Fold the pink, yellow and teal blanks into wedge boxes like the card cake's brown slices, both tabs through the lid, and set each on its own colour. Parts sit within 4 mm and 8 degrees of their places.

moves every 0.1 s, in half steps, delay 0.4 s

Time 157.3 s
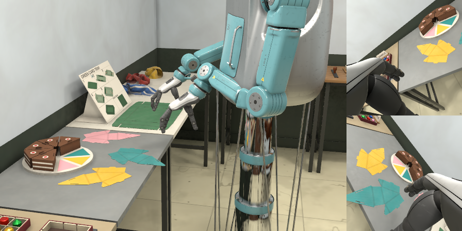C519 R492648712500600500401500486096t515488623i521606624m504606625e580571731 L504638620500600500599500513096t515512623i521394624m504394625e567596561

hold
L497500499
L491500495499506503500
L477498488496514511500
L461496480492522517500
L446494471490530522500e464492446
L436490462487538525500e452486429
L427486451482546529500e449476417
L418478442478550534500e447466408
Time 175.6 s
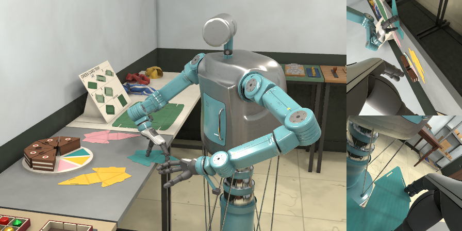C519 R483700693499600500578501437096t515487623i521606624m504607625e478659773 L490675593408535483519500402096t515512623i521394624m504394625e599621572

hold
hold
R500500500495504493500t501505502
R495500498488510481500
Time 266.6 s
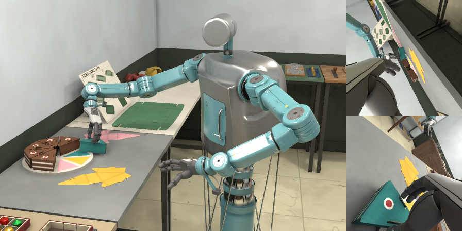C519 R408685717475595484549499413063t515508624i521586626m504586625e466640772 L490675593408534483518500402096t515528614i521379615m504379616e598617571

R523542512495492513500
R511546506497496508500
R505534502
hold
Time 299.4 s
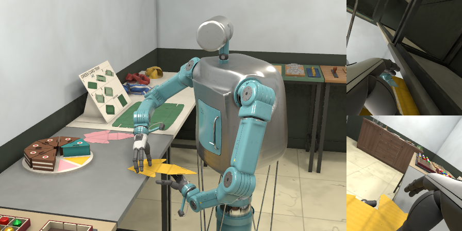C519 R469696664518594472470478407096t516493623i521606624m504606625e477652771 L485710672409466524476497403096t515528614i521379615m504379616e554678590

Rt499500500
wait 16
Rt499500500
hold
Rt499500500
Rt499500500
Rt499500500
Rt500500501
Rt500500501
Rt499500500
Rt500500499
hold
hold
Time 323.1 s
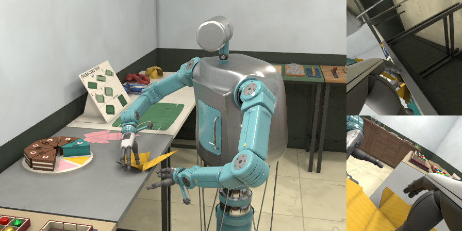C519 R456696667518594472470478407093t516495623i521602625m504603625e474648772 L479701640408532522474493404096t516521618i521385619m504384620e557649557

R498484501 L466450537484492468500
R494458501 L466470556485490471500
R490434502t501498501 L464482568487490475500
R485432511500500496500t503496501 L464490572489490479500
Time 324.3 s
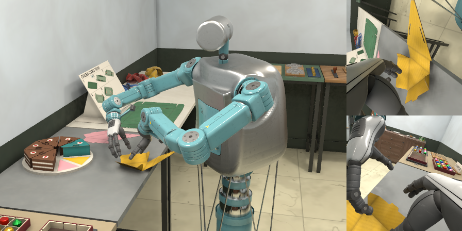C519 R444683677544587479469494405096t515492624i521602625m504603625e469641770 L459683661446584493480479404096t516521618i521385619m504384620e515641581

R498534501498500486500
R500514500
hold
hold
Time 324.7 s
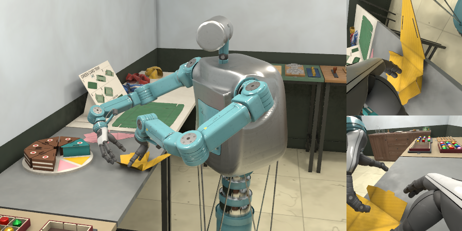C519 R439691682567572482471504404096t515492624i521602625m504603625e466646759 L458690662450586491481479404096t516521618i521385619m504384620e514644585

hold
hold
Rt500507500i500493500m500494500 L497518499
Rt500512500i500488500m500488500 L496536500500498500500
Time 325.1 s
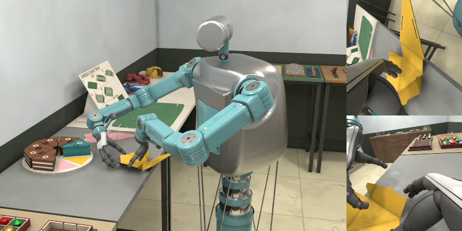C519 R439695682572567481471504404096t515492624i521602625m504603625e466648756 L458691662451586491480479404096t516521618i521385619m504384620e514644585

R502506499t500512500i500488500m500487500 L497536499
R503510501500498500500t500511500i500488500m500488500 L500524500
R504508500t500498500i500501500m500488500 L500512500
R504504498i500504500m500488500
R504500498t500494500m500488500 L499508498i502501501
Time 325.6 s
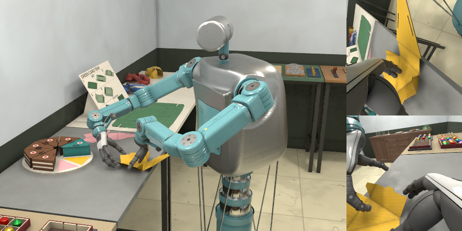C519 R439695682571567482471505404089t515495624i521598626m504600625e466648756 L458693662451586491480479404096t516521618i521385619m504384620e515645586

Rm500488500 L499506498498500501500
R502500499t500504500i500497500m500502500
Rt500509501i500494501m500504500 L500506500i503501501
R502500499t500514500i500491500m500503499
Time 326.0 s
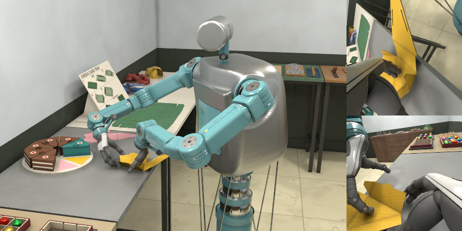C519 R440696682572568482472505404068t515504624i521589625m504584625e466649756 L458697662451587492481480404096t516521618i520384618m504384620e515647586

Ri500492500m500498499 Li503502501
Rt500509500i500494500 Li504501501
Rt501508499i500493500m500494500
R501500502t501508499i500493499m500493500 Li504501501
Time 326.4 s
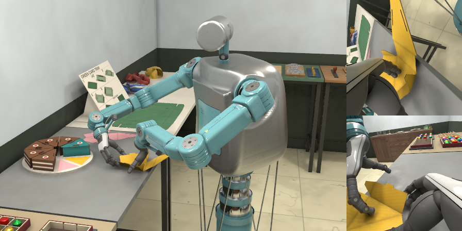C519 R441696682572568482472505404066t515503625i521590625m504577625e466649756 L458697662450587493481481404096t516521618i520385619m504384620e516647586

Rt500508499i500493499m500493500
R500500500t500507499i500493499m500493500
R502500499t500507499i500493500m500494500 Li504501500
Rt500506499i500493500m500495500
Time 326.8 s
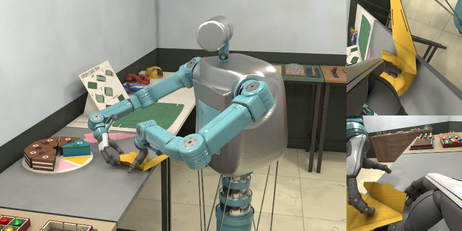C519 R441696682572568482472505404050t515514625i521583626m504576624e466649756 L458697662450587493481481404096t516521618i520385619m504384620e516647586

R504500500t500503500i500496500m500496500
R510500498t500501500
R514502496t500501500i500499500m500498500
R518502497i500499500 Li504502501
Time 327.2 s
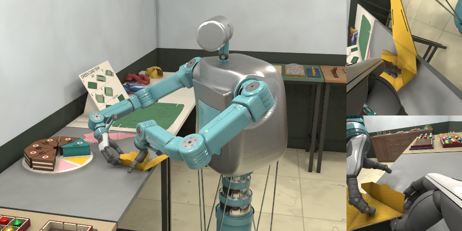C519 R441696682572568482472505404034t515522624i521575625m504567624e466649757 L457697662450587493481481404096t516521618i520385619m504384620e516647586

R522502495t501503500i500497500m500497500
R520500496
R516500497t501501500m500496500
R512500497 Li502503501
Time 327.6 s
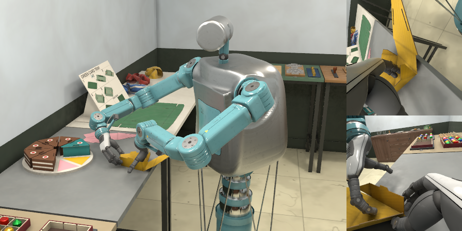C519 R442696682571568482472505404026t515525623i521571625m504563624e467649758 L458697662450587493481481404096t516521618i521385619m504384620e516647586

R508502499t500499501e499494507
Rt501499501i500501500 Li501504502
Rt501499501
R502500499t501499500 Li500505503
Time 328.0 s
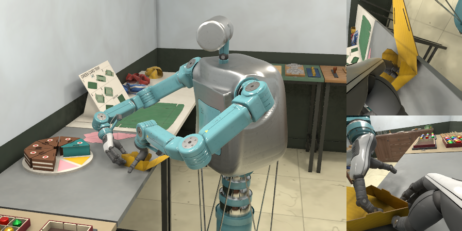C519 R446696681571568482472505404023t515527623i521568625m504562625e468650760 L458697662451587493481481404096t516521618i523384618m504384620e516647586

hold
Rt501501500
R501502497t501507499i500497500m500498500 Li500506502
R500502496t501511498i500495499m500497499 Li500506502
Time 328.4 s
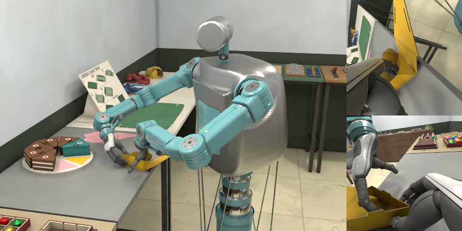C519 R448696681571568482472505404024t515525624i521568625m504560625e468649761 L458697662451587493480481404096t516521618i523383618m504384620e516647586

hold
R501500497t501510498i500495499m501495499 Li500505502
Rm501494499 Li500505502
hold
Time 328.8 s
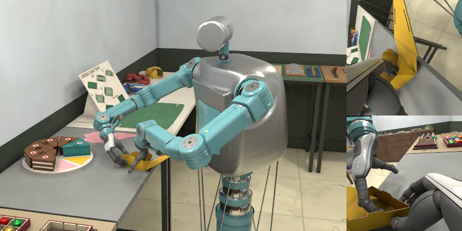C519 R448696681571568482472505404025t515524624i521568625m504560625e468649761 L458697662451587493480481404096t516521618i522384619m504384620e516647586

hold
Rt501507498i500499500
Rt501505499i500501500m500495498 L498502496t500498501i500505503m500502502
Rt501504499 L504472498496498506500t500492504i500508505m500508505
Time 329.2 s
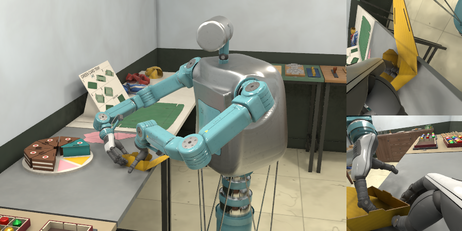C519 R448696680571568482472505404019t515527624i521563624m504560626e468649761 L458697662451587493480481404096t516521618i521385619m504384620e516647586

Rt501503500i500502501m500496499 L513438499498500510500t500489505i500511506m500512505
L524420494501502513500i500512504m500513503
L533428481505504515500t500491503i500512502m500512501
Ri500498500m500496499 L542460456507504521500t500494502i500509501m500511501
Ri500499500 L551492432510504524500t500495501i500510500m500513500
L557508421513504525500t500496500i500513500m500512500
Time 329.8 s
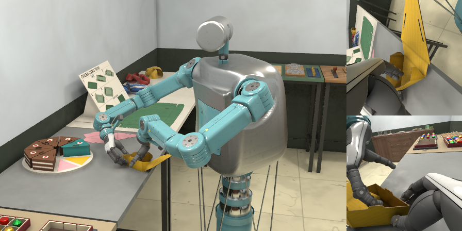C519 R448696680572567482472505404019t516527624i521564624m504558625e468649761 L459691662448585493481480404096t515515621i521392623m504391624e515645584

Rt499502500 L556514423514506527500t500496500i500512500m500512500
L550538445516506532500t500491500i500512500m500512500
Ri500501500 L545564468519504538500t500487500i500512500m500512500
Rt499502499 L542582486520504541500t500487500i500512500m500511500
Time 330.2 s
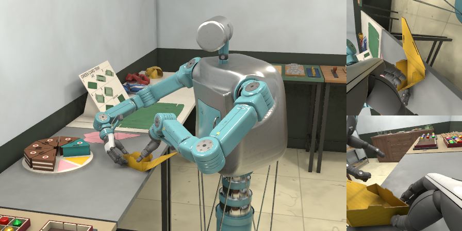C519 R448696680572567482472505404019t516527625i521564625m504558626e468649761 L467681654436577498481482404086t515506624i521405625m504406625e526644570

Rm500498499 L541586500522504541500t500488500i500505500m500505500
L539574520519508533500t500488500i500504500m500504500
L533552540514510527500t500489500
L523528558509512516500t500498500i500504500
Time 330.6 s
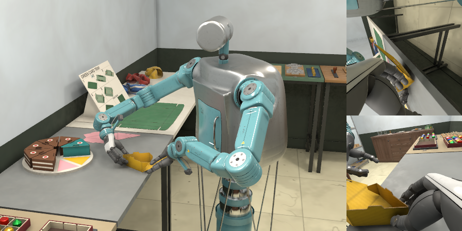C519 R448696680572567482472505404020t516526625i521565625m504557626e468649761 L479690642418556510481490402057t515495624i521423625m504423625e552649558

L519512568505512507500t501489498i500509498m500505499
L518504571503512503500t500497500i500499500m499500500
L518502573505512502500t500493499i500502499m500502499
L518502573505514502500t499501501i500495501m500498501
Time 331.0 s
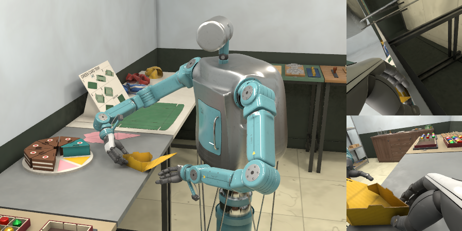C519 R448696680572568482472505404020t516526624i521565625m504557626e468649761 L486703648408534521477497403038t515482624i521429625m505428625e567659562

L516500567504512500500
L508494543510504489500
L501490517518496477500
L497484503525490467500
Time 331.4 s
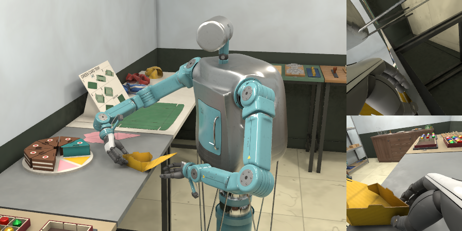C519 R448696680572568482472505404020t516526624i521565625m504557626e468649761 L490704664410530530468499405030t516476624i521432625m504430625e564666569

L494482502528488464500
L494482502529486461500
L494480501529486461500
L494480501530488463500
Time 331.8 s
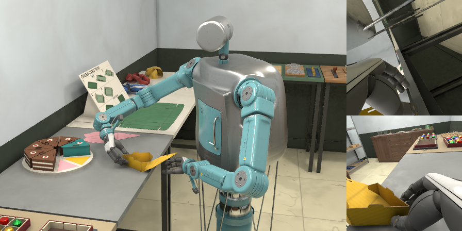C519 R448696680572568482472505404020t516526624i521565625m504557626e468649760 L491703672413536534468512406034t515478624i521429625m504429626e561669573

L494482501530488463500
L494482501530486463500
L494482501529486461500
L494484501529488461500
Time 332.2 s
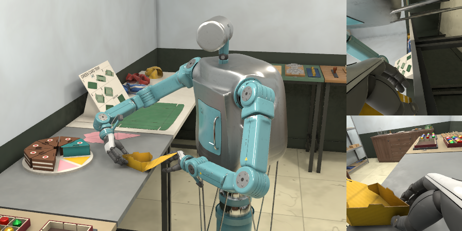C519 R448696680572568482472505404020t516526624i521565625m504557626e468649761 L490699672422552536484539409034t515478624i521429625m504429626e562670574

Rt499501500 L492482501530488463500
L492484501530486463500
L491484500529486461500
L484482503527488462500e520522535
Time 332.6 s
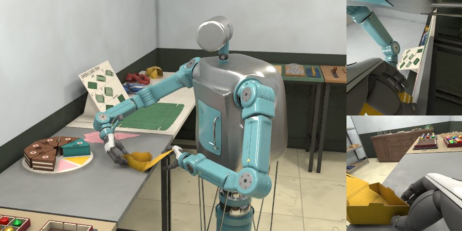C519 R448696680572568482472505404019t516527624i521565625m504557626e468649760 L490696672435563542507560420034t515478624i521429625m504429626e564671575

L472482506522488466500m500500499e510526544
L460486509509492476500
Rm500499500 L452490510499496487500m499499500
L448490512495498493500
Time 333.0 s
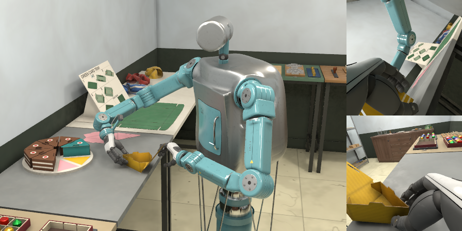C519 R448696680572568482472505404020t515526624i521565625m504557625e468649760 L488692673449569551532570437034t515478624i521429625m504429626e567674579

L451492513494500496500
Rt500502500 L456494508492500497500
L457500506492498497500m499497502
L461506501494498496500m498495502
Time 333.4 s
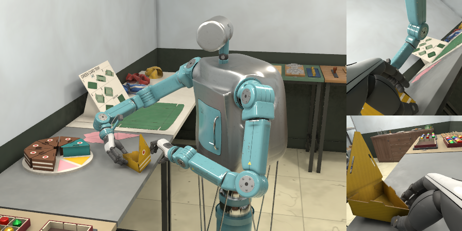C519 R448696680572568482472505404020t515526625i521566625m504557626e468649760 L481690675457573554545569443034t515478625i521429625m504429625e565678587

L471506504m498494503
L477508501m497491504
L480510500m497489505
L482512499m497487505
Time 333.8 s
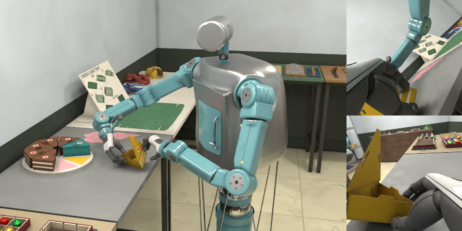C519 R447696680571568482471505404023t514525625i521568626m503558626e468649760 L473687677459575551547566441032t515478625i521429625m505432623e557679592

Lm497485506
Lm496484506
Lm496483506
L488516497m496482506
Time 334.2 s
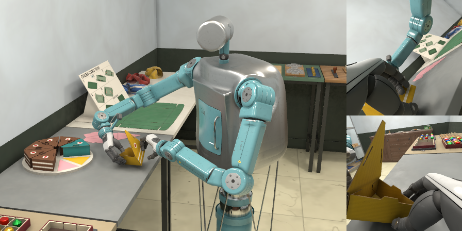C519 R446695680571568482471504404025t512524625i521568626m503559627e468648760 L470686678460576552547565440031t515478625i521429625m505436622e554679592

R514510496 L502514495m496484505
L518512492m496484505
L533510490499498498500
L547510488501498502500
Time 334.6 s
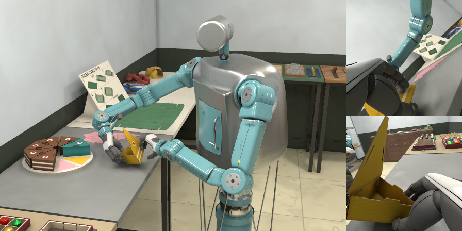C519 R446695680571568482471504404026t511523625i521568626m503560627e468648760 L470686678460576552546566440033t515478625i521429625m504431624e553679593

L561512485507500506500m499495501
L567518484507502512500
L555522487497506523500m503508498
L538522492486510532500m503511497
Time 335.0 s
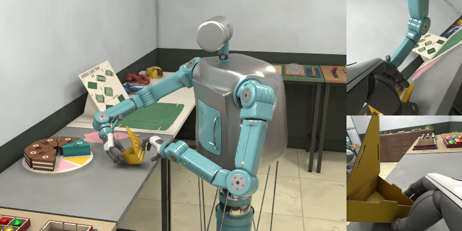C519 R447696680571568482472505404025t512523625i521566625m504559627e468649760 L475688676459576551547565441039t515478625i521429625m501419629e558679591

L520520496477514538500m503511497
L510518498473514538500
L508518499470514537500
L509518500470514537500
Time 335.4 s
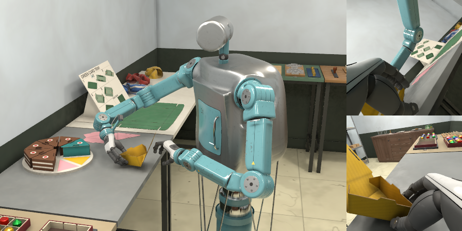C519 R448696680572568482472505404024t515523625i521567626m504559627e468649760 L487691673451570552537570439038t515478625i521429625m502420628e569677584

L506518499471512539500
L506518499471512539500
L506518499470514537500
L506518499470514537500
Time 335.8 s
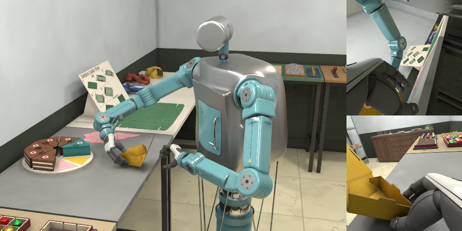C519 R448696680572568482472505404024t515523625i521567626m504558627e468649760 L489695673437564544511563423034t515478625i521429625m504428626e565672577

L506518498470512537500
L506518499472512536500
L506518498470514537500
L506518498470514537500
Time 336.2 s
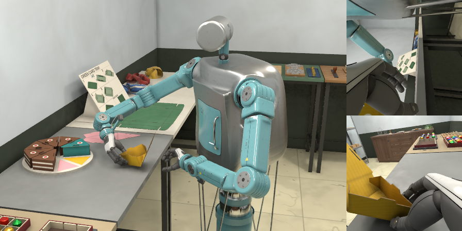C519 R448696680572568482472505404024t515523625i521567626m504558627e468649760 L490698672424554537488544411034t515478625i521429625m504428626e563670574

L504518498473512533500
L504514498480508528500
L502508499487504516500
hold
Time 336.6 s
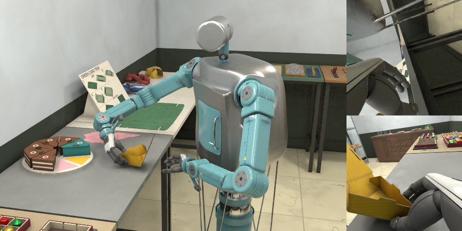C519 R448696680572568482472505404024t515523625i521567625m504558627e468649760 L491702672415539535470518406034t515478625i521429625m504428626e561669573

hold
hold
R496500502t500502500i500499500m500498500 L498500490t500505500i500494500m500495500
R492502501t500499500i500499500m500499500 L493500479t500511500i500489500m500489500
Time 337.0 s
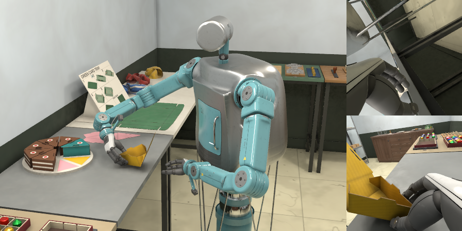C519 R448696680572568482472505404024t515523625i521567625m504558627e468649760 L491704671411529534464500407034t515478625i521429625m504428626e561669573

R490502502i500501500m500501500 L489500470498498501500t500516500i500484500m500484500
R492502501t500499500i500502500m500502500 L487498464498496501500t500518500i500482500m500482500
Rt500499500i500503500m500503500 L487496464497496499500t500519500i500484500m500482499
Rt500498500i500503500m500503500 L487498464t500518498i500483499m500482499
Rt500494499i500508500m500512499 L488500466498498501500t500518496i500483496m500482497
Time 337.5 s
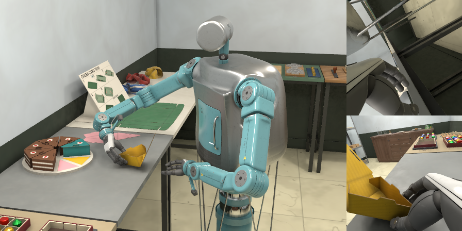C519 R447696680572568482472505404025t515522625i521567626m504558627e468649760 L491704669411529534464500407043t515482625i521424625m504424626e561668572

Rt501489498i500515499m500516498 L487500464498496501500t500517494i500483494m500483495
Rt500486499i500517500m501519499 L487498464t500513494i500488494
Rt500485500i500517500m501517500 L487498464497496499500t500507496
Rt500485500i500516500m500520500 L488498466
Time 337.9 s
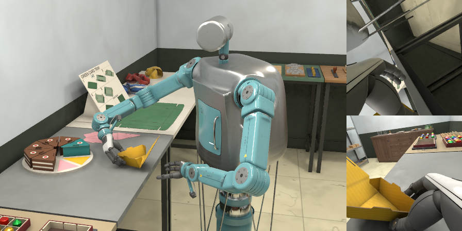C519 R446697680572568482472505404030t515520625i521570626m504561627e468649759 L488703663410530532466498406082t515502625i521405626m504405626e560664567

Rt500485500i500516499m500520500 L489498464498498501500t502501499
Rt500489499m500516499 L489500464498496501500
Rt500495499i499504499 L487500464t500501500
Rt500499500 L488498466497498499500t500500501
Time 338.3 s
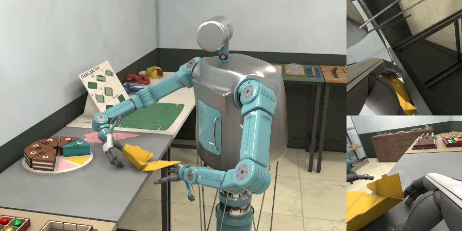C519 R446697680572568482472505404064t515506624i522588626m504581626e468649759 L486703654409531529468497405096t515521618i521386619m504385621e560659563

Ri500499500 L487498464496498500500t499500500
L487500464496496502500
L488500466498496501500
L488498468
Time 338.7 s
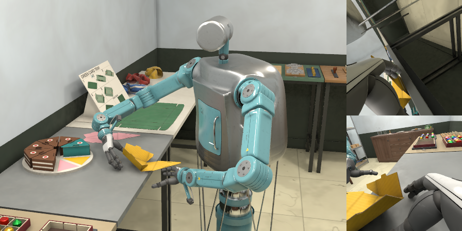C519 R446697680572568482472505404096t515491624i521604625m504602625e468649759 L483703646409531527470496405096t516522617i521385619m504385620e560655560

L491498474498498501500
L494498485
L498500494
hold
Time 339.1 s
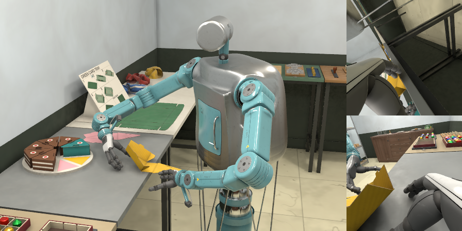C519 R446697680572568482472505404096t515491624i521603625m504603625e468649759 L480703639408531524473494404096t516521618i521385619m504385620e560651557

hold
hold
hold
hold
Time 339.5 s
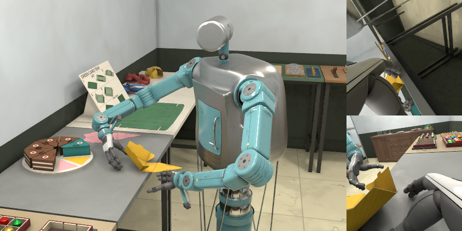C519 R446697680572568482472505404096t515491624i521603625m504603625e468649759 L479702635408531523473493404096t516521618i521385619m504385620e560648556

hold
hold
R486498502 L490474502494498487500
R473496503 L480448504488498477500
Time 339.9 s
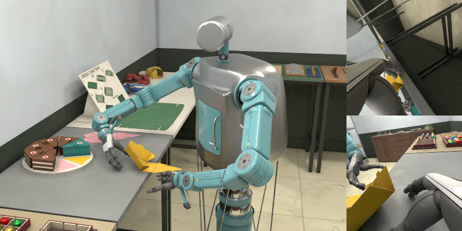C519 R446697680572568482472505404096t515491624i521603625m504603625e468649759 L479702635408531523473493404096t516521618i521385619m504385620e560648556

R466494506 L471428504484496468500
R467494505 L468422507482496464500e414392492
R467494505 L467420510481496462500e407376506
R469494505 L467426514482496464500e404368524
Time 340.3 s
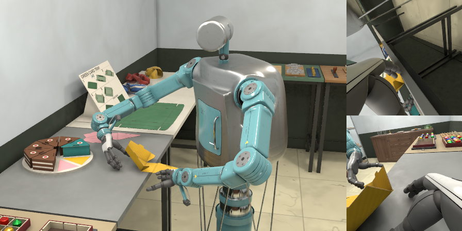C519 R444696681572568482472505404096t515491624i521603625m504603625e467649759 L478699635409537522474492404096t516521618i521385619m504385620e558646555

R479496502 L464446533482492469500
L461468556486490473500
L463482571490490476500
L464486572491492480500
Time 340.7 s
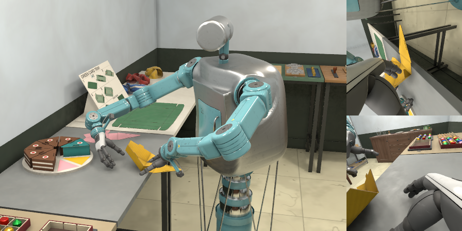C519 R437695682572567482472505404096t515491624i521603625m504603625e465648754 L472684636422561513474486404096t516521618i521385619m504385620e541625553

R501500502500502500500 L464490572491490480500
L465496570490490482500
R500500500 L472516551493492483500
L479536531495496485500
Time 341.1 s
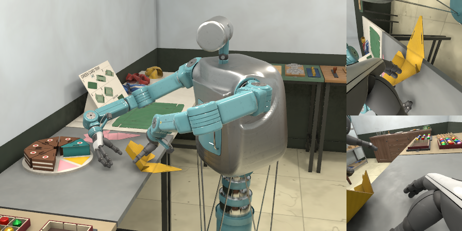C519 R435695682572567482472505404096t515491624i521603625m504603625e463647752 L465678646433574503477482404096t515521618i521385619m504385620e522610564

L485548511497498488500e481522532
L491548504499498494500e488522523
L494542502e496524511
L498534501499500498500
